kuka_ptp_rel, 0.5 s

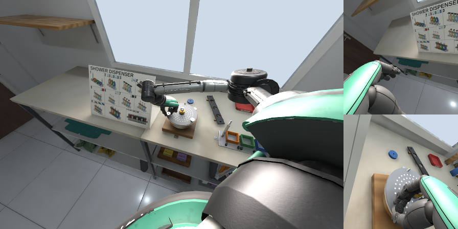R joints 74 48 -87 104 51 -110 136, 458 -261 111, 1 0 -100, 14 -99 0, 13, tips 15 33 125, 24 59 125, 7 63 125, -9 40 63, -20 39 57. L joints 89 66 -52 132 79 -100 60, 380 197 391, 0 0 -100, -100 0 0, 96, tips 15 12 123, 21 -106 124, 4 -106 125, -13 -107 122, -28 -104 102. Torso joints 357. Base. Head -32 45. Camera 82 -42 555, 58 -37 -72, -53 -85 2

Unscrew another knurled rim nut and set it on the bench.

R: PTP_REL {A1 3.35, A2 19.01, A3 -7.00, A4 16.02, A5 -11.94, A6 35.27, A7 -44.23}
R: GRIP(0.0)
R: SET_thumb({thumb_x 0.8, thumb_y 4.7, thumb_z -2.5})
R: SET_index({index_x -0.5, index_y -2.8, index_z -1.3})
R: SET_middle({middle_x -0.6, middle_y -2.0, middle_z -1.2})
R: SET_ring({ring_x -0.5, ring_y 0.3, ring_z -4.0})
R: SET_little({little_x -0.5, little_y 0.3, little_z -2.8})
L: PTP_REL {A1 -0.03, A2 0.08, A3 0.03, A4 -0.08, A5 0.02, A6 0.06, A7 -0.12}
